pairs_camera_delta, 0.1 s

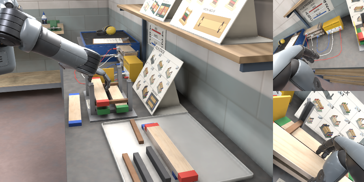R -202 -22 1531, -1 93 36, 97 -8 23, 66, tips 16 6 124, 27 89 125, 6 89 125, -16 89 121. L -587 -314 1631, 0 93 36, -67 26 -69, 96, tips 17 13 122, 29 -106 123, 6 -107 125, -18 -107 121. Camera 625, 0 -93 -36

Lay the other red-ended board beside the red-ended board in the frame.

R: position x=+4 y=-19 z=-15 rotation rx=-0.1 ry=+0.0 rz=+0.0 grip=+6 thumb thumb_x=+0 thumb_y=-3 thumb_z=+0 index index_x=+0 index_y=+2 index_z=+0 middle middle_x=+0 middle_y=+3 middle_z=+0 ring ring_x=+0 ring_y=+2 ring_z=+0 | L: position x=+0 y=+0 z=+0
